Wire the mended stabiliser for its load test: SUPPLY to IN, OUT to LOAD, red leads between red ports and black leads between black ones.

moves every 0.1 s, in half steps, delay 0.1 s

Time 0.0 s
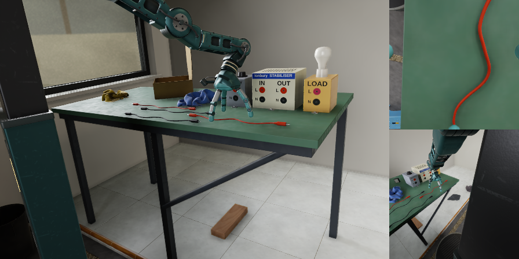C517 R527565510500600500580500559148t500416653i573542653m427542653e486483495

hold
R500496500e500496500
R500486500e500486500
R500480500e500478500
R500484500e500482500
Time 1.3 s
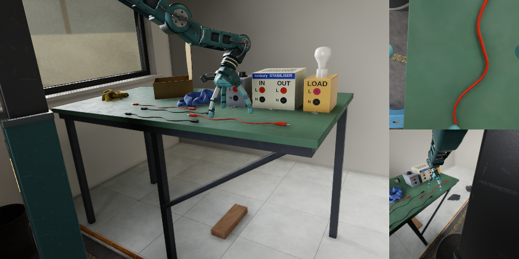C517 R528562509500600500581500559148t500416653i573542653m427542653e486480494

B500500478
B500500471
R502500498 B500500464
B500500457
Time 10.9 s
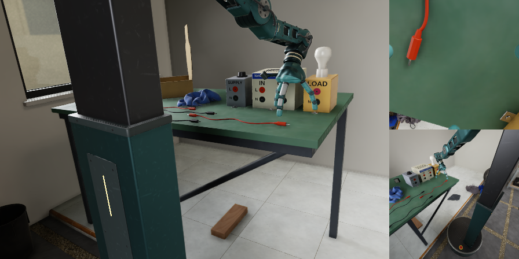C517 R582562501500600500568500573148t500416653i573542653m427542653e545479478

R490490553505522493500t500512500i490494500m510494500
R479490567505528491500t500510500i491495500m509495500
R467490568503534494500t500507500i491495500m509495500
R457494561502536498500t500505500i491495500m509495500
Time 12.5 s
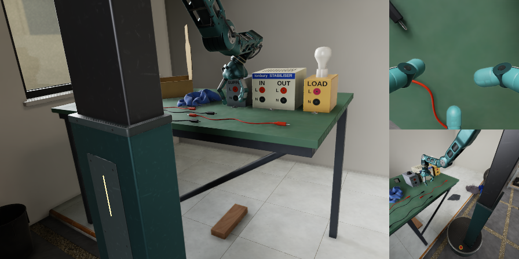C517 R535559538500600498598500481052t500458649i526515638m474515638e515499479

R419502511502536502500t500512489i495497499m505497499
R422506509502534502500t500510494i496497500m504497500
R432510506502528502500t500508498
R444512504502524502500t500505500i498499500m502499500
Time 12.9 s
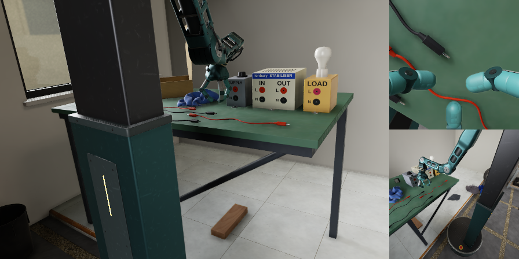C517 R515560541499600500589501455031t500473637i519511637m481511637e505506473

R462510502502518502500t500504500
R476508501502510502500
Rt500504499i497498498m503498498
Rt500502500i500500499m500500499
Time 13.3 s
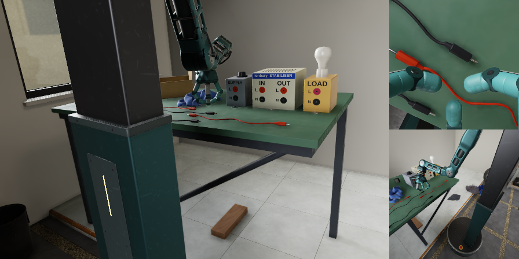C517 R509562541498600501585503447027t500477637i518511637m482511637e501508470

R500500502500500500500i501500500m499500500
hold
R500502502
R498510514
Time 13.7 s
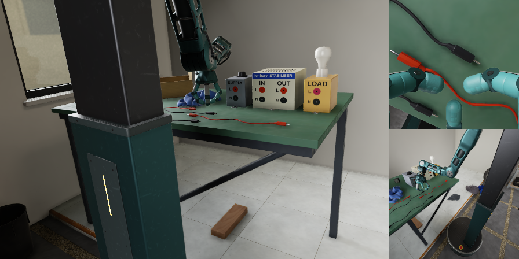C517 R509562541498600501585503447026t500478637i518511636m482511636e501508470

R495522529500502500500
R493534541
R491540545
R494540533502502500500
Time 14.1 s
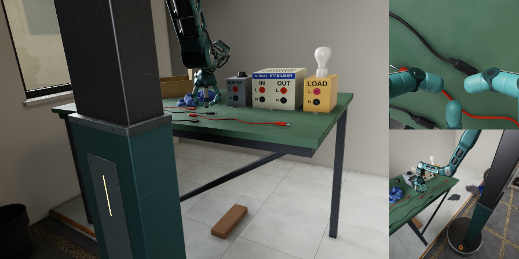C517 R508568548498600501584502446026t500478637i519511636m481511636e502504477

R496536515
R498526502
R500516498
R502510498
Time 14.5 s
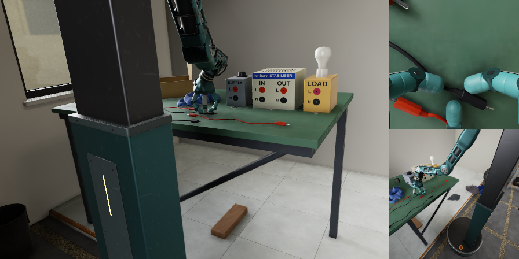C517 R507575551498600502584503445026t500479636i519511636m481511636e503503480

R502506498
Rt500500501
hold
hold
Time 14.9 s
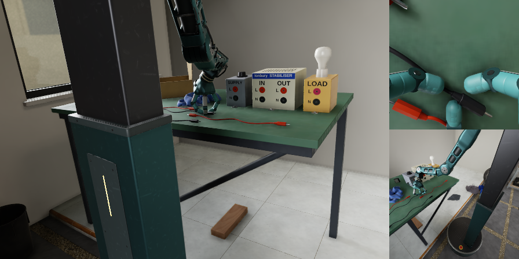C517 R507575551498600502584503445026t500479636i519511636m481511636e503503480

hold
hold
Rt500500502
Rt500502501i497498500m503498500
